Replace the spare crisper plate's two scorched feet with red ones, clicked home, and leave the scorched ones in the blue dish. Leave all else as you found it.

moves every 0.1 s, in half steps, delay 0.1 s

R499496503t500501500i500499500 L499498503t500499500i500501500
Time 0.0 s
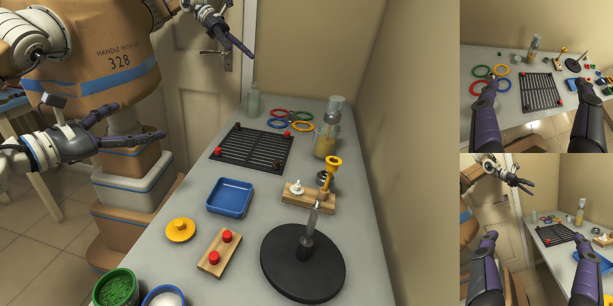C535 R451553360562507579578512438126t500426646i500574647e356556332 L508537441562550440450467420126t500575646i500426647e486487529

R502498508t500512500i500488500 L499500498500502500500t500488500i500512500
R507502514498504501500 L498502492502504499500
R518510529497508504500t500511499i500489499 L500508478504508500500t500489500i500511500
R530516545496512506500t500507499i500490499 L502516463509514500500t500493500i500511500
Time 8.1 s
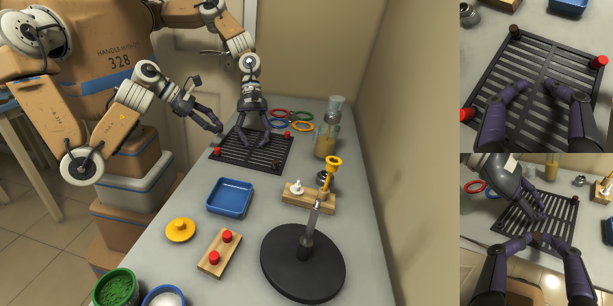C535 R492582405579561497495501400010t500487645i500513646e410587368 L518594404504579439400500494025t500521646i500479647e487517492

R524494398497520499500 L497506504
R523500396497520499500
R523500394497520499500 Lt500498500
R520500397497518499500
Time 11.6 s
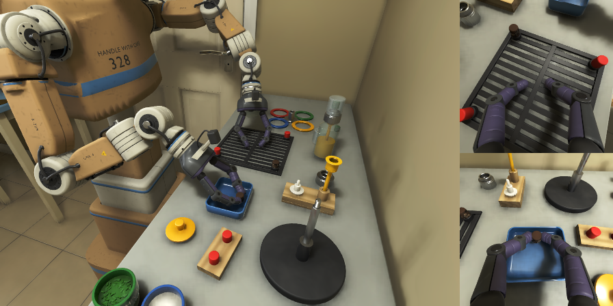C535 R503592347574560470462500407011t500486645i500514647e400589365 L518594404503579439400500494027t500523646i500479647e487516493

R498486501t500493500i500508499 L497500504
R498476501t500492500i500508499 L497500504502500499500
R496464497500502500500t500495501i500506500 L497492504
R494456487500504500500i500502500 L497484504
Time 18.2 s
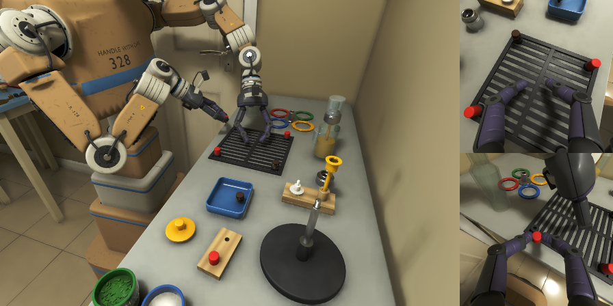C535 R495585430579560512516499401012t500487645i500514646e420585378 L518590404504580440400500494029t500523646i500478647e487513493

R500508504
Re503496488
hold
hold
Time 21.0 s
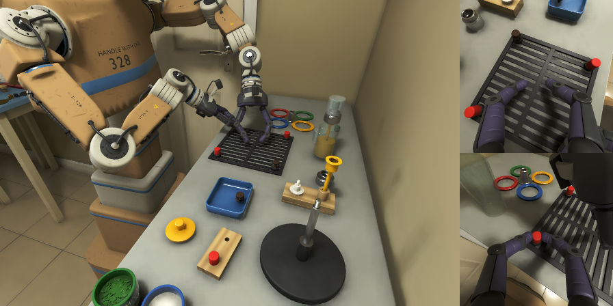C535 R505591431579560513517500401012t500487645i500514646e431575366 L518590404504580440400500494029t500523646i500478647e487513493

hold
R498502501t500526486i500463477 L496504502t500495499i500506499
R498508501t500538473i500449457 L496510500t500481493i500527489
R498514501t500540469i500447450 L496514500t500493498i500510497
R498518501i500447451e501496493 L498516501t500480491i500528486
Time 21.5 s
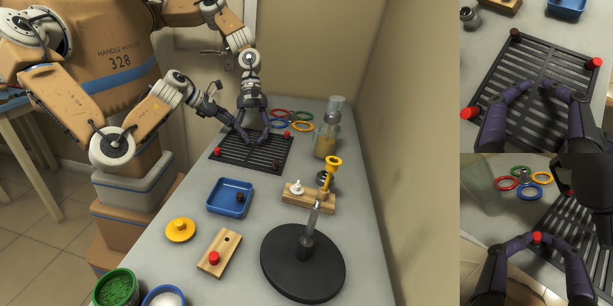C535 R505592431579559514517500401010t500488645i500514645e431574365 L517592404504580440400500494005t500513643i500491642e487514492

R498522501t500539471e497500495 L498512501t500508504i500487506
R497526499 L498508501t500509504
Li500485506
Li500489504
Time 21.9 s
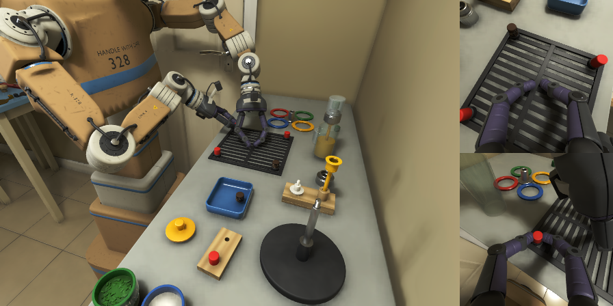C535 R505592432580558514517500401009t500489644i500515645e432573363 L517594404504580440400500494011t500515645i500487645e487517492

Lt500505502
Lt500505502
Lt500506502i500495501
R497512499 Li500495501
R497504499 Lt500506502
R497498499 L496504502t500506502i500496501
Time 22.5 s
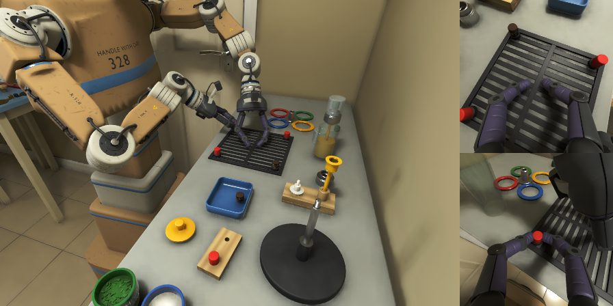C535 R505592432580559514517500401009t500489644i500515645e432574364 L517594404504580440400500494018t500517645i500482646e487517492

R497494499 Lt500506502
hold
Li500497501
hold
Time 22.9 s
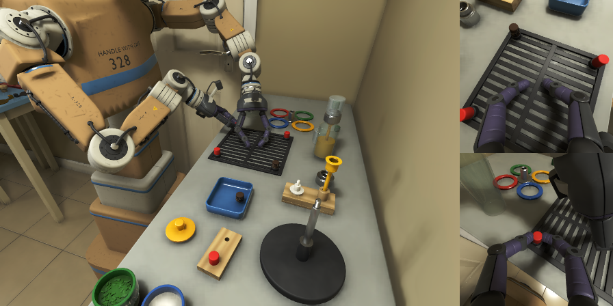C535 R505592431579560513517500401010t500489644i500514645e430576366 L518594404504579439400500494021t500519646i500481646e487516492

hold
L496496502500500500500t500505502i500498501
hold
R498496501 L498498501i500500501
Li500502500
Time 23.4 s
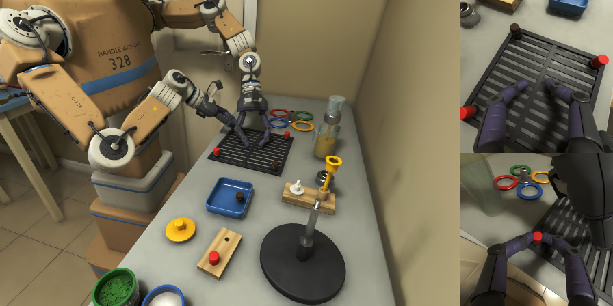C535 R505592431579560513517500401010t500489644i500515645e430576366 L518594404504579439400500494026t500522647i500479647e487516492

Lt500501500
Lt500499500i500503499
L496496502i500502499
hold
Lt500498500
L499498503t500498499
Rt500526485i500461476 Lt500500499i500497500
Rt500505498i500492498
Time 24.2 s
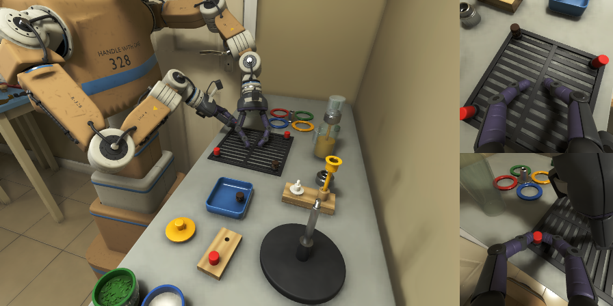C535 R505592431579560513517500401010t500489644i500515645e430576366 L518594404504580439400500494022t500520647i500482646e487516492

Rt500498500i500501500
Rt500497500i500503500
R498494501t500495500i500505500 L496496502
R499484503t500493501i500505500 L495492503
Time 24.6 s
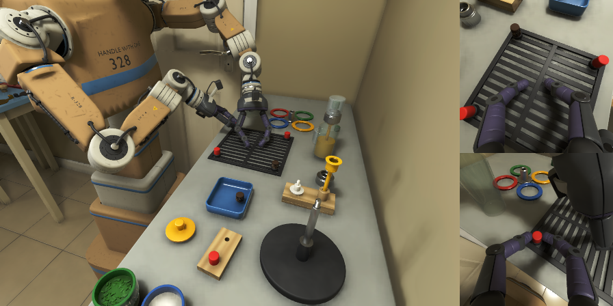C535 R505592431579560513517500401015t500485645i500517646e430576366 L518594404504580439400500494025t500521646i500479647e487516492

R498476501t500493501 L496484502
R498470496t500496501 L504472498499498498500
R500474487500496496500 L514468493496492497500
R502486472503492492500 L529474486492486497500
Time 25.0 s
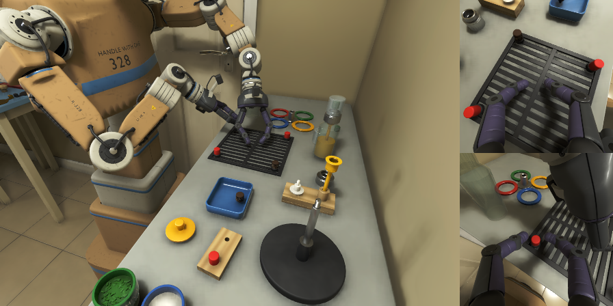C535 R505587431579560513517500401027t500478646i500521646e428579370 L518591403504579439400500493026t500521646i500479647e487514492

R506498453504490489500e440532486 L542482482489480496500
R511504430504486489500e423544515 L552480484486476493500
R513506416503486492500e445534533 L551476491486476493500
R510502415500488500500e495508518 L540478501487478495500
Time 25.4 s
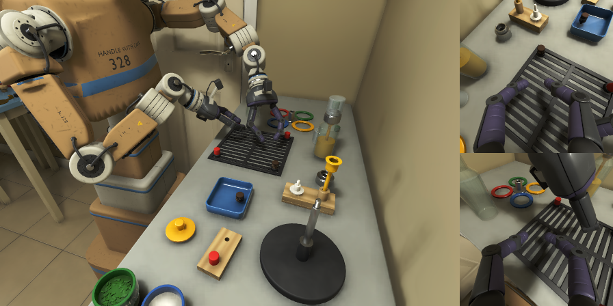C535 R507587418581554523527501404027t500478646i500522646e415587371 L529586399517573434403503477026t500521646i500479647e487516491

R509494421497490504500e532482484 L528484507489482496500
R512480419499490507500e553454430 L521494508489484496500
R516468413498490510500e559424387 L515508508491484495500
R525460408497490512500e554404377 L503516505491482495500
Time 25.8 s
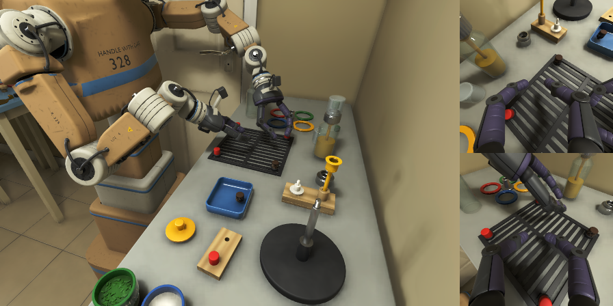C535 R510585403579555529533501406027t500478646i500522646e418584367 L535584400527568432406502465026t500521646i500479647e488517493

R531458412496490515500e544394393 L487518502491482495500
R540466421494492516500e540396421 L467508496490482498500
R546482434492492515500e539408452 L447492487490480498500
R547500449490494511500e534430475 L439488483493482499500
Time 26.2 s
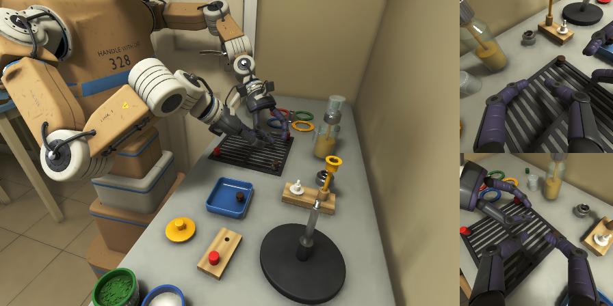C535 R518578382569565532540503409027t500478646i500522646e428563344 L532587399539562432413502451026t500521646i500479647e489519496

R539516466491496509500e527454492 L442488481496484500500
R527522483494498505500e518476500 L458496487498490501500
R514522493495500503500 L474504492498494501500
R504516500 L488508499
